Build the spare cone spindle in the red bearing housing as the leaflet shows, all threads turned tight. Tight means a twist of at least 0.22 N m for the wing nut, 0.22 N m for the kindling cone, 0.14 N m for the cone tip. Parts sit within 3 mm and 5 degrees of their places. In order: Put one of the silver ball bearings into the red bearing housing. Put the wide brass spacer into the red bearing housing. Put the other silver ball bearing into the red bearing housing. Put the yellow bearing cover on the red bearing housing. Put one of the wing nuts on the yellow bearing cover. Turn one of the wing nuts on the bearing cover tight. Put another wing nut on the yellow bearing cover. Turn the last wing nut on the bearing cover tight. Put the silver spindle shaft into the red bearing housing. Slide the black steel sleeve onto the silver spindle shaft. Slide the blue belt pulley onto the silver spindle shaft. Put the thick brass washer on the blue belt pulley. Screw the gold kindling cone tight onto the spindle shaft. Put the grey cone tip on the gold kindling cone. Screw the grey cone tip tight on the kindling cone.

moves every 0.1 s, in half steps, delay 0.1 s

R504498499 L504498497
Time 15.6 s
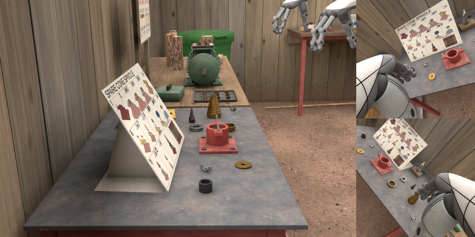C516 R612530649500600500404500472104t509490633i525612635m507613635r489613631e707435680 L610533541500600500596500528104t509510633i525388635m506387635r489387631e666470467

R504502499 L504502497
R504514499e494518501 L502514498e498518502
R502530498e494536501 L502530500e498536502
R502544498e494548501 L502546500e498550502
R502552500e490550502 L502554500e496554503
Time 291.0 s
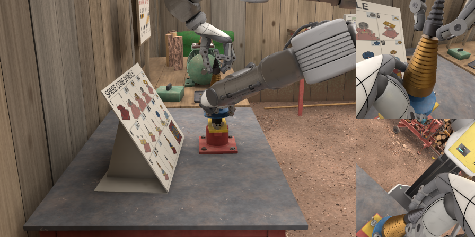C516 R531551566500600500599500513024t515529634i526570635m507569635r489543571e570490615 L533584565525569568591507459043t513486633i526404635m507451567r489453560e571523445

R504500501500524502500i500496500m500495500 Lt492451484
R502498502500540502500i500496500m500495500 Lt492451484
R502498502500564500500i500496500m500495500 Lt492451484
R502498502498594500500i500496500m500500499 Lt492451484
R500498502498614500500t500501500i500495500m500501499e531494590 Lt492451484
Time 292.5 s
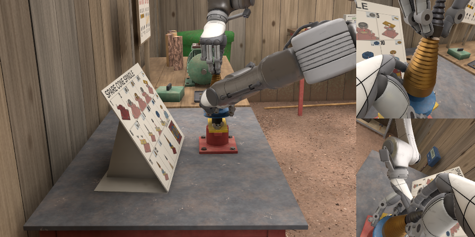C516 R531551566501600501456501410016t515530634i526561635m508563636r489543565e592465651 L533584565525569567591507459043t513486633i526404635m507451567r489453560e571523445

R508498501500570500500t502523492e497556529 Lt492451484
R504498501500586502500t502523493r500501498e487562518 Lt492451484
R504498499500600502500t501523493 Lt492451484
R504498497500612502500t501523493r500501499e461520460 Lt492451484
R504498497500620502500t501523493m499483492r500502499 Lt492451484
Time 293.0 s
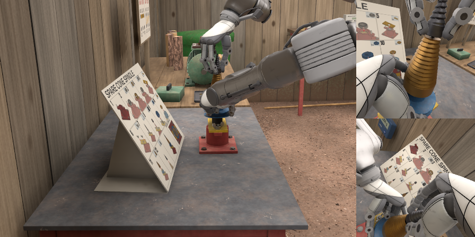C516 R531551567501600500409501458016t515530634i526562635m507563636r489545561e592472654 L533584565525569567591507459043t513487633i526404635m507451567r489453560e571523444

R504496497502622502500t501522493e442492404 Lt492451484
R506498497502624500500t501522493 Lt492451484
R506496497502624500500t501522493e446494381 Lt492451484
R506496497504624499500t501522493m499483491 Lt492451484
R508498497504624499500t501522493e463494386 Lt492451484
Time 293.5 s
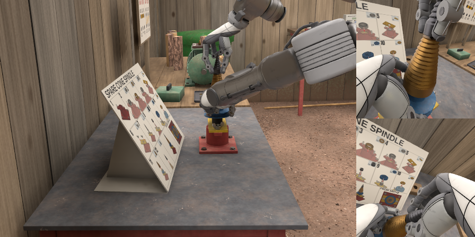C516 R531551567500600498419501559016t515531634i526562635m507563636r489547560e579472633 L533584565525569568591507459043t513487633i526405635m507451567r489453560e571523444

R507496495504610499500t501522493e480470390 Lt492451484
R507496495502566500500t501522493e492468424 Lt492451484
Rt501522493m497482491 Lt492451484
Rt501522493 Lt492451484i495558482
Rt501522493 Lt492451484
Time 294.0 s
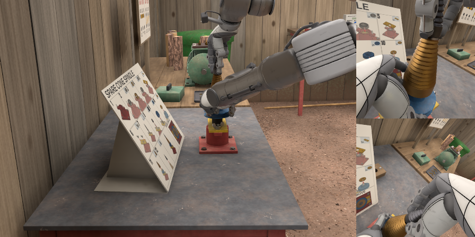C516 R531551566499600500479500598016t515531634i526562635m509564636r489547560e575467614 L533584565525569568591507459043t513487633i526405635m507451567r489453560e571523444

R502498502500500500500t501522493 Lt492451484
Rt501522493 Lt493451484
Rt501522493i498490496 Lt492451484
Rt501522493 Lt492451484
Rt501522493 Lt492451484
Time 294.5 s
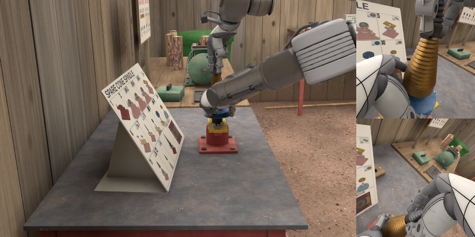C516 R531551567499600500479500598016t515531634i526562635m508563636r489547560e575467614 L533585565525569568591507459043t513487633i527405635m507451567r489453560e571523444

R502498502500500500500t501522493 Lt492451484
Rt501522493i497491497 Lt492451484
Rt501522493 Lt492451484
Rt501523493 Lt492451484
R502498502t501522493 Lt492451484
Rt501522493 Lt492451484
Rt501523493 Lt492451484
Rt501523493 Lt492451484
Rt501517495i499493497m498486493 Lt492451484
R506498497t500506499i500498499m499495498 Lt492451484
R507496495500496500500t500499500i500501500m501500500 Lt492451484
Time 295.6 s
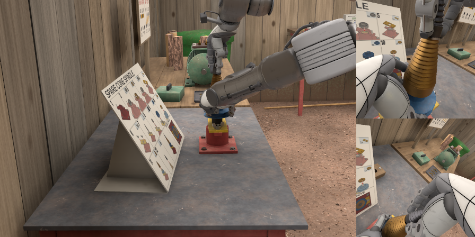C516 R531551567500600500479500598016t515530634i526562635m508563636r489547560e575467614 L533585565525569567591507459042t513487633i527404635m507451567r489453560e571523444

R507496495500484498500m501501500 Lt492451484
R506498497500468500500t500499500i499500500 Lt492451484
R504498499500436500500t500498500i499499499m500499499 Lt492451484
R502498502500404500500t499496500i499501499m500501499 Lt492451484
R502498502500386500500t499494500i499506499m499507499r500499503e529498589 Lt492451484
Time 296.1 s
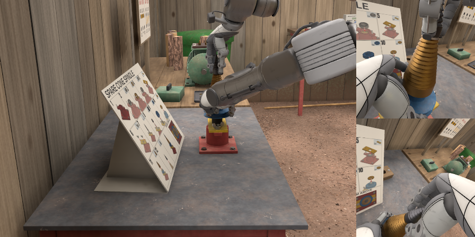C516 R531551566500600500458500591021t515529634i526566636m508566637r489547560e576466618 L533585565525569568591507459042t513487633i527404635m507451567r489453560e571523444

R502498502498382500500t499496500i499508499m499511499r500497506 Lt492451484
R504498501498382500500t500499500m499510498r500497507e543508604 Lt492451484
R502500502498382500500t500502500i500503500m499503500r500498507 Lt492451484
R502498502498380500500t501503500r500499505 Lt493451484
R503498504498382500500m500497501e547510579 Lt492451484
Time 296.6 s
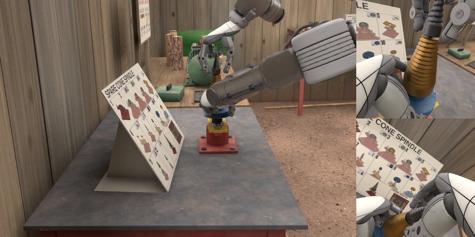C516 R531551566501600501401501512035t514525634i525575635m507577635r489544568e585467641 L533584565525569567591506459042t513486633i527404635m507451567r489453560e571523444

R503498504498382500500t500502500i500499500r500500502 Lt492451484
R502498500496386501500e527448502 Lt492451484
R500498500496410501500 Lt492451484
R498492500496438501500e501426445 Lt492451484
R498494500498454502500e494466464 Lt492451484
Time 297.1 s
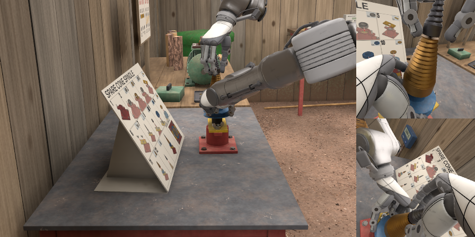C516 R532552566501600501433501425030t515527634i525574635m507574636r489543571e594459649 L533584565525570567591506459042t513486633i527404635m507451567r489453560e571523444

R500496498498458502500 Lt492451484
R504500499500456500500 Lt492451484
R504500501502442498500 Lt492451484
R502498502502422500500 Lt492451484
R504498499500406498500e456608493 Lt492451484
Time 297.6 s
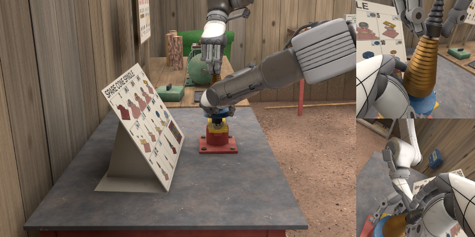C516 R531551566500600501470500405030t515528634i525574635m507574636r489543571e591465650 L533584565525569567591506459042t513486633i527404635m507451567r489453560e571523445

R504498499500394498500 Lt492451484
R504498497500388498500e438574429 Lt492451484
R504500497500384498500 Lt492451484
R504500497502382500500e440542392 Lt492451484
R502500500502382500500 Lt492451484
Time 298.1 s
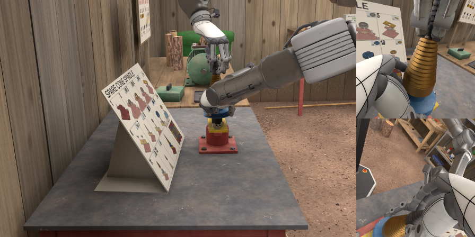C516 R531551566500600499565499424030t515528634i525574635m507574636r489543571e577488636 L533584565525569567591506459042t513486633i527404635m507451567r489453560e571523445

R502500500504382499500e458506381 Lt492451484
R502500502504382499500e470494389 Lt492451484
R502498500504396501500e478480404 Lt492451484
R502498502504438501500 Lt492451484
Lt492451484
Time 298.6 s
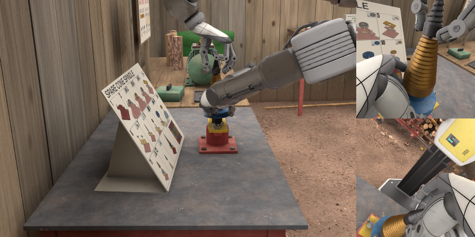C516 R532551566501600498599499510030t515527634i525574635m507574636r489543571e571486615 L533584565525569567591506459042t513486633i527404635m507451567r489453560e571523445

R501498506504496501500 Lt492451484
Lt492451484
Lt492451484
Lt492451484
Lt492451484
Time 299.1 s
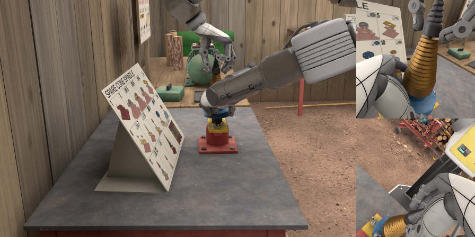C516 R531551566500600500599500514030t515527634i525574635m507574636r489543571e570486614 L533584565525569567591506459042t513486633i527404635m507451567r489453560e571523445

Re495522497 Lt492451484
Re496536503 Lt492451484
Rt500502500i500498500m500496500 Lt492451484
R504500501500502500500t501504500i500496500m500495500e498522498 Lt492451484
Rm500494499 Lt492451484
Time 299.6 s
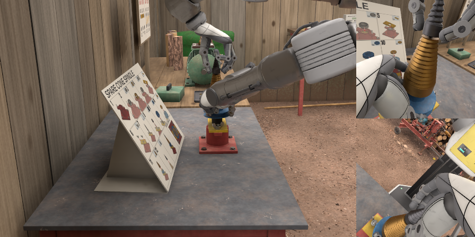C516 R531551566500600500599500514029t515528634i525573635m507573636r489543571e570490615 L533584565525569567591506459042t513486633i527404635m507451567r489453560e571523445

R502500500500504500500t501504500i500496500m500494499 Lt492451484
R502498502500508500500t500499500i500496500m500495500 Lt493451484
R502498502500512500500m500496500 Lt492451484
R502498502500522500500i500496500m500501500 Lt492451484
R502498502500540500500i500496500 Lt492451484
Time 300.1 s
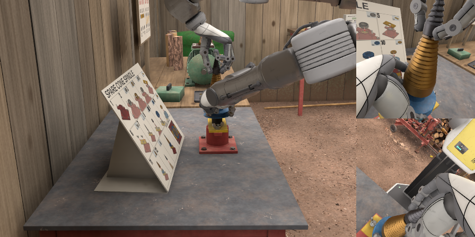C516 R531551566500600500600500507021t515529634i525567635m507565635r489543571e570491616 L533584565525569567591506459042t513486633i527404635m507451567r489453560e571523445

R502498502500564502500i500496500e510500539 Lt492451484
R503498504498594502500t501509498i500498499m500496499r500500499e517496568 Lt492451484
R503498504498614500500t502518495i499495497m499491497r500500497e531492592 Lt492451484
R503498504498624500500t502526492i498491496m499488495e541484603 Lt492451484
R502498502498624500500t502523493i498490496r500500497 Lt492451484
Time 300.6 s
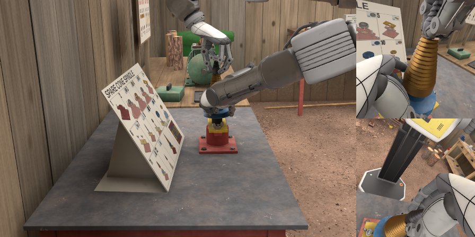C516 R531551566500600501585501447018t515531634i526565635m507565635r489543570e574490630 L533584565525569567591506459042t513487633i527404635m507451567r489453560e571523445

R504496501498624502500t502522493m500489495r500500497e559460598 Lt492451484
R504498501496620503500t501522493i498489497r500500497 Lt492451484
R504498501496608503500t501522493r500500497e551430552 Lt492451484
R502498500498600502500t501522493r500501497 Lt492451484
R502498500498584502500t501522493i498490496m499488495r500501497 Lt492451484
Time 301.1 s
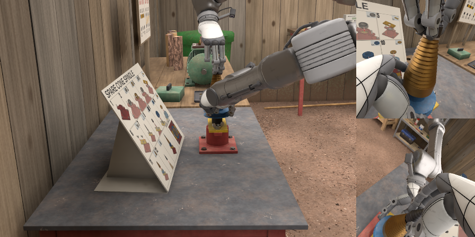C516 R531552566500600501497501400016t516532634i526564635m507565635r489544565e588478651 L533584565525570567591506459042t513486633i527404635m507451567r489453560e571523444

R504498499496568503500t501522493r500501497e521420482 Lt492451484
R504498501498556502500t501522493 Lt492451484
R506498501500554500500t501522493r500501498e506470487 Lt492451484
R508498499500560500500t501522493 Lt492451484
R506498499500578500500t501522493r500502499 Lt492451484
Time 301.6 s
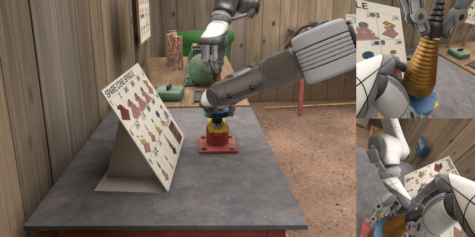C516 R531551566501600501440501420016t516532634i526564635m507565635r489545561e593460649 L533584565525569567591506459042t513486633i527404635m507451567r489453560e571523445

R504498501498596502500t501522493e481552507 Lt493451484
R504498499498610502500t501521493 Lt492451484
R504498497500618502500t501521493e453510437 Lt493451484
R503498495502624502500t501521493 Lt493451484
R503498495502624502500t501521493e443486390 Lt493451484
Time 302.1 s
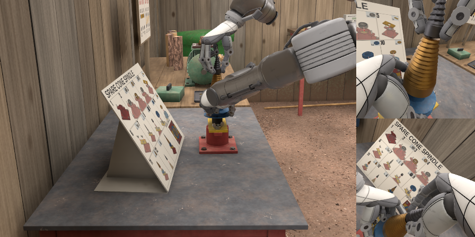C516 R531552567501600499400501502016t516533634i526565635m507565635r489547560e586468643 L533584565525569567591507459043t513487633i527405635m507451567r489453560e571523444

R504496497502624502500t500521493 Lt492451484
R504496499504624499500t500521493e455494384 Lt492451484
R506498499504624499500t500521493 Lt492451484
R506498497504618499500t500521493 Lt492451484
R506496497502580500500t500521493e479514435 Lt492451484
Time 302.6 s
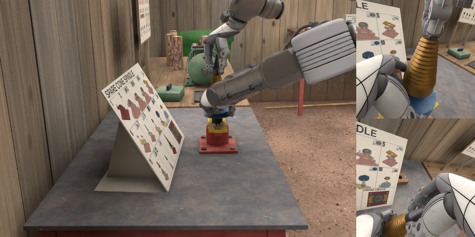C516 R531552567500600499446501584016t516532634i526565635m507565635r489547560e577467622 L533585565525569567591507459042t513487633i527404635m507451567r489453560e571523445

R506496497502534500500t500521493 Lt492451484
R506496499502508500500t500521493m499487494 Lt492451484
Rt500521493 L505496503t492451484
R504496499t500521493 Lt492451484
Rt500521493 Lt492451484
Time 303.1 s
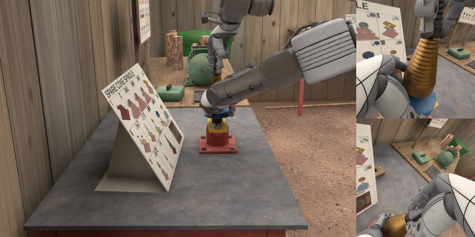C516 R531552566500600500480500598016t516533634i526565635m507565635r489547560e575468614 L533585565525569567591507459042t513487633i527405635m507451567r489453560e571523444

R502498502500500500500t500521493 Lt492451484
Rt500521493 Lt492451484
Rt500521493 Lt492451484
R504498499t500521493 Lt492451484
Rt499515496i499493498m499491496 Lt492451484
R504498499500498500500t500504499i500498499m500497499 Lt492451484
R504498499500494500500t500499500i500501500m500501500 Lt492451484
R504498499500484500500 Lt492451484
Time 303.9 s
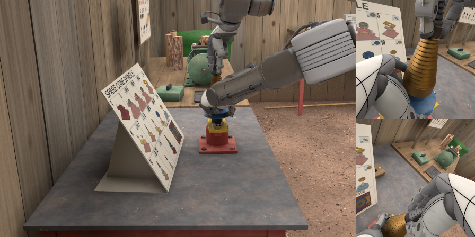C516 R531552566500600500479500598017t516532634i526565635m507565635r489547560e575468614 L533585565525569567591507459042t513487633i527404635m507451567r489453560e571523444

R504498499500466500500t500499500i499500500 Lt492451484
R502498502500432500500t500499500i499500500m500500499 Lt492451484
R502498502498402500500t499496500i500502500m500503500 Lt492451484
R503498504498388500500t499495500i500505500m500508500r500498503e531496590 Lt492451484
R503498504500384500500t499497500i500506499m500509500r500499505 Lt493451484
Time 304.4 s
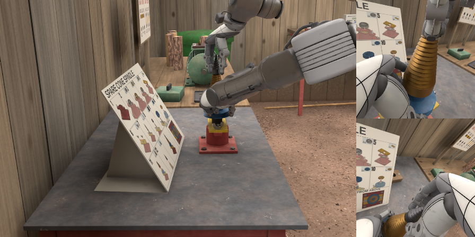C516 R531552566500600500439500579022t515530634i526569636m507568635r489547560e577467623 L533584565525569568591507459042t513486633i527404635m507451567r489453560e571523445

R502498502500382500500i500504500m500505500r500499506 Lt493451484
R502498502498382500500t500501500m500501500r500499506e547520604 Lt492451484
R503500504498384500500m500498500r500499505 Lt492451484
R503498504496382501500r500498504e549506575 Lt492451484
R503500504498382498500r500499503 Lt492451484
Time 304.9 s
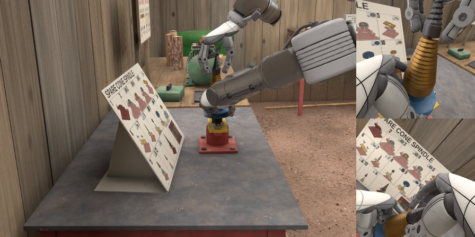C516 R532552566501600501401501489031t515527634i526574635m507575635r489544568e588469647 L533584565525569567591506459042t513486633i527404635m507451567r489453560e571523444

R500498502498388498500e524444498 Lt492451484
R500496500496414501500e510424462 Lt492451484
R496492499496440501500e500432449 Lt492451484
R496494501498452500500e492482475 Lt492451484
R500496498498454500500 Lt492451484
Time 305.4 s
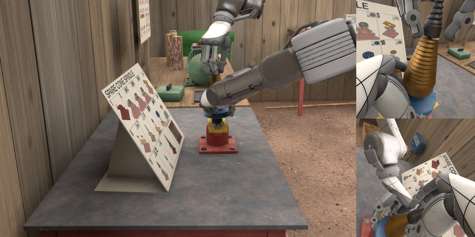C516 R532552567500600501442501419030t515528634i526574635m507574635r489543571e594457647 L533584565525569567591506459042t513486633i527404635m507451567r489453560e571523445

R504500499500448500500 Lt492451484
R504500501502430500500 Lt492451484
R504498501500414500500 Lt492451484
R504498499500400498500e451600476 Lt492451484
R504498499500390498500 Lt492451484
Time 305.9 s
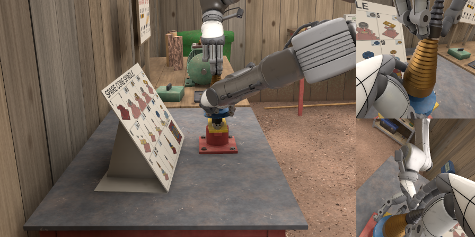C516 R531551566499600500501500400030t515528634i526574635m507574635r489543571e586479650 L533584565525569567591506459042t513486633i527404635m507451567r489453560e571523444

R503498495500384498500e435564413 Lt492451484
R502500498502384498500 Lt492451484
R502500498502382500500e442530384 Lt492451484
R504502499504382499500e452514380 Lt492451484
R502498500504382501500e463504386 Lt492451484
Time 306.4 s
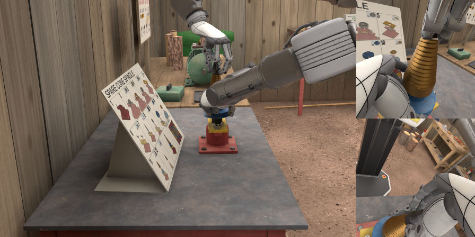C516 R531552566500600498579499439030t515528634i526574635m507574635r489544571e576489633 L533584565525569567591506459042t513486633i527404635m507451567r489453560e571523445

R502498500504384501500e473492395 Lt492451484
R502498502504416501500e483482424 Lt492451484
R502498502504460501500 Lt492451484
Lt492451484
Lt492451484
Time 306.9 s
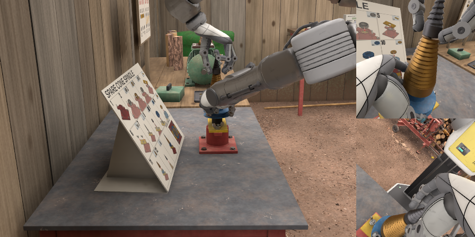C516 R531551566500600499599500513030t515528634i526574635m507574635r489544571e571486614 L533584565525569567591506459042t513486633i527404635m507451567r489453560e571523445

Lt492451484
R502498502502500500500 Lt492451484
Lt492451484
Re497514494 Lt492451484
Re498524500 Lt492451484
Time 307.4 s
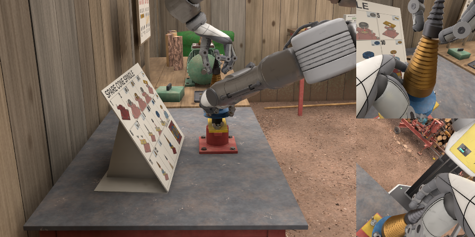C516 R531551566500600500599500514030t515528634i526574635m507574635r489544571e570486614 L533584565525569567591506459042t513486633i527404635m507451567r489453560e571523445

Re499536504 Lt492451484
Rt500503500i500496500m500497500 Lt492451484
Rt501504500i500495500m500495500e497518494 Lt492451484
R502498500500502500500i500495500m500495500 Lt492451484
R502500502500504500500t501504500i500495500m500495500 Lt492451484
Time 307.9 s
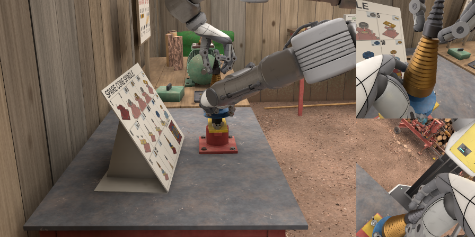C516 R531551566500600500599500514025t515530634i526571635m507571635r489544571e570491615 L533584565525569567591506459042t513486633i527404635m507451567r489453560e571523445

R502498502500508500500t500499500i500495500m500495500 Lt492451484
R504498501500512500500i500495500m500495500 Lt492451484
R504498501500526500500i499500500m500495500 Lt492451484
R502500502500542502500m500494500 Lt492451484
R503500504500568502500t501510498i499495498m500497498r500500499 Lt492451484
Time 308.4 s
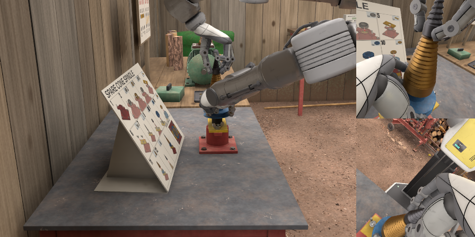C516 R532551566501600500600499504020t515529634i526566636m507564636r489544571e570491617 L533584565525569567591506459042t513486633i527404635m507451567r489453560e571523445

R503498504498596500500t502519495i499489497m499494496r500500497e520498570 Lt492451484
R503498504498616500500t503527492i498487496m499491495 Lt492451484
R503496504498624500500t502525492r500500497e541482603 Lt493451484
R503496504498624500500t502525492i497487496r500500497 Lt493451484
R503496504498624500500t502524492r500500497e558458596 Lt493451484
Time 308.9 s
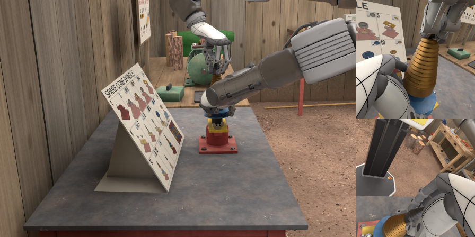C516 R531552566500600501562501422016t515531634i526565636m506562635r489544568e579487641 L533584565525569567591506459042t513486633i527404635m507451567r489453560e571523445

R504498501498620502500t502524492r500500497 Lt493451484
R504498501498608502500t502524492i498486495r500501497e553428552 Lt493451484
R504498501496598503500t502524492r500501497 Lt493451484
R504498499498584502500t502524492r500501497 Lt493451484
R506496499498570502500t502524492 Lt493451484
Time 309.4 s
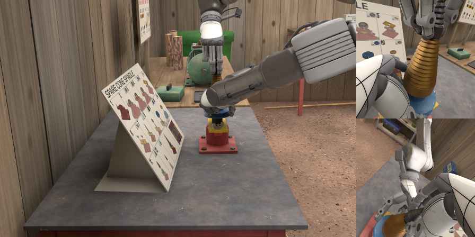C516 R531552566500600501479501402016t515532634i526565636m507562635r489544563e590473652 L533584565525569567591507459042t513486633i527404635m507451567r489453560e571523444

R508498499498562500500t502524492r500501498e513460494 Lt493451484
R510498498498560500500t502524492e506524521 Lt493451484
R510500498500576500500t502524492r499501499e495590541 Lt492451484
R506498499500600502500t502524492r499501499e482596525 Lt492451484
R504498499500618502500t502524492 Lt492451484
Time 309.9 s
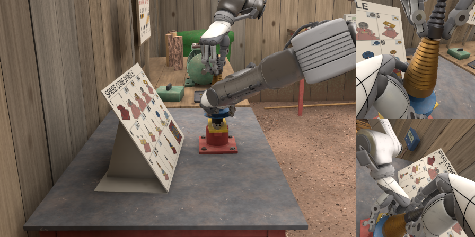C516 R531552566501600501427502432015t515532634i526565636m506562635r489546561e593471655 L533584565525569567591507459043t512487633i527405635m507451567r489453560e571523444

R505498495500622502500t502523492 Lt492451484
R505498493500622502500t502523492e442504416 Lt492451484
R505496495502624502500t502523492i496485494 Lt492451484
R505496495502626502500t502523492e442480384 Lt492451484
R503496495504624499500t502523492 Lt492451484
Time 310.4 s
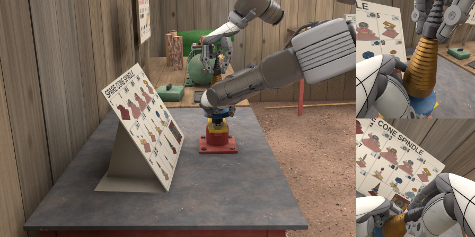C516 R531552567501600499405501530015t516532634i526565636m506562635r488546560e582478643 L533584565525569567591507459042t513487633i527405635m507451567r489453560e571523444

R503498495504624499500t501523492e458482377 Lt492451484
R503498495504622499500t501523492e473456375 Lt492451484
R503496495504590499500t501523492e488454403 Lt492451484
R504496497502544500500t501523492 Lt493451484
Rt501523492 Lt493451484
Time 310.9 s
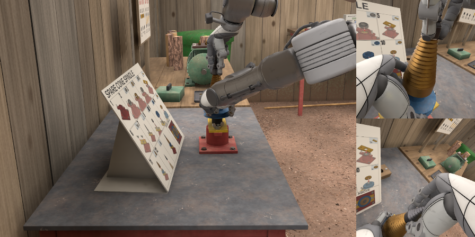C516 R531552566500600500478500598015t516532634i525566636m506562635r488546560e575469615 L533584565525569568591507459042t513486633i527404635m507451567r489453560e571523445

Rt501523492 Lt492451484
Rt501523492 Lt493451484
Rt500515496i498489497m500494498 Lt493451484
R502496498500498500500t500504499i500497499m500499499 Lt493451484
R502498500500494500500t500499500i500501500m500501500 Lt493451484
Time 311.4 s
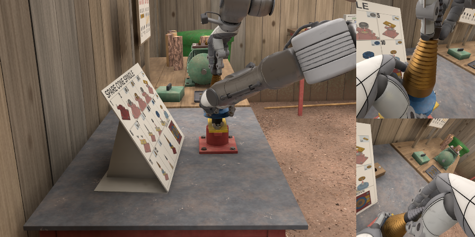C516 R532552566500600500479500598016t516532634i526566636m507563635r488546560e575469614 L533584565525569567591506459042t513486633i527404635m507451567r489453560e571523444

R502498500500484500500 Lt493451484
R502498500500464500500t500499500i499500500 Lt493451484
R502498502500428500500t500499500i499500500m500500499 Lt493451484
R503498504500400500500t499496500i500502500m500503500e522492573 Lt492451484
R503498504498386500500t499494500i500506499m500510500r500498504 Lt492452484
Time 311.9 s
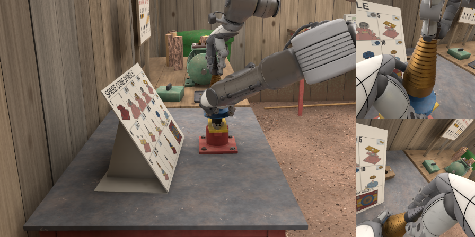C516 R531552566500600500454500589020t515531634i525569637m506564635r488546560e576469619 L533584565525569568591506459042t513486633i527404635m507451567r489453560e571523444

R502498502498384500500t499496500i500506498m500512500r500499506e539504601 Lt492451484
R503500504498384500500t500499500i500503499r501499506 Lt492451484
R503500504498384500500t500501500m500502500r501499506e549516603 Lt492451484
R503498504498384500500m500498500r501499505 Lt492451484
R503498504498384500500t500501500i500499500r500499504e548504573 Lt492451484
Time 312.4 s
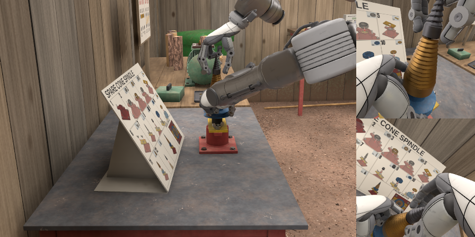C516 R531552566501600501400501508033t515527634i525575635m506576635r489545567e586469643 L533584565525569567591506459042t513486633i527404635m507451567r489453560e571523445

R501500504498386498500 Lt492451484
R501498504496392499500e524446498 Lt492451484
R498496500496416499500r500500501 Lt492451484
R496492501496440501500e498436452 Lt492451484
R496496501498452500500e491490479 Lt492451484
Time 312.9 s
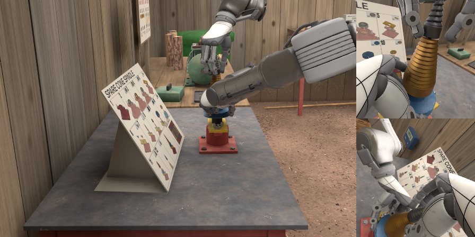C516 R532552567500600501439501421030t515527634i525574635m506574635r489544571e594458648 L533584565525569567591506459042t513486633i527404635m507451567r489453560e571523445

R500496500500452500500 Lt492451484
R504500499500442500500 Lt492451484
R504500499500426500500 Lt492451484
R504498501500412498500 Lt492451484
R504498499500398498500e448594466 Lt492451484
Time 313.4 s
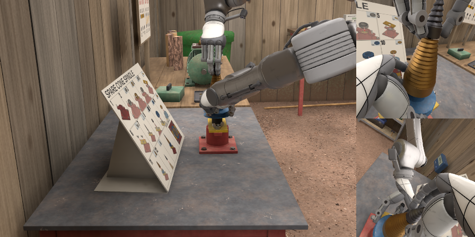C516 R531552567499600500480500402030t515527634i525574635m506574635r489544571e590471652 L533584565525569567591506459042t513486633i527404635m507451567r489453560e571523445

R504498497500388498500 Lt492451484
R504500497502384500500e437556411 Lt492451484
R502500500502382500500 Lt492451484
R502500500502382500500e442530384 Lt492451484
R504500499504382499500e452510380 Lt492451484
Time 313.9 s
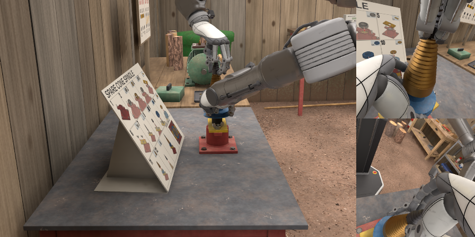C516 R531552567499600499568500427030t515527634i525574635m506574635r489544571e578488637 L533584565525569567591506459042t513486633i527404635m507451567r489453560e571523445

R502498500504384499500 Lt492451484
R502498500504388501500e473490399 Lt492451484
R502500502504424501500 Lt492451484
R503496504506466501500 Lt492451484
Lt492451484
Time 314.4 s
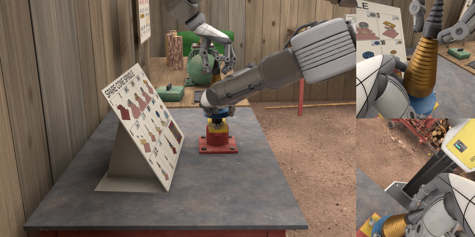C516 R531552566500600498599500511030t515527634i525574635m506574635r489544571e571487616 L533584565525569567591506459042t513486633i527404635m507451567r489453560e571523445

Lt492451484
R502500502 Lt492451484
Re498500490 Lt492451484
Lt492451484
Lt492451484
